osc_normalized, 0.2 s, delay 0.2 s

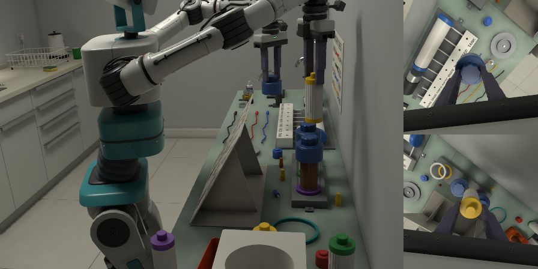R 585 -133 1151, 0 0 -100, 20 -98 0, 50. L 561 302 1067, 0 0 -100, -88 -47 0, 47. Base. Camera 181 -1353 1444, 5 94 -33, 99 -8 -7

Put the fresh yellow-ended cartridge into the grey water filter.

[0.000, 0.000, 0.000, 0.000, 0.000, 0.000, 0.43, 0.000, 0.000, 0.000, 0.000, 0.000, 0.000, 0.47, 0.000, 0.000, 0.152]
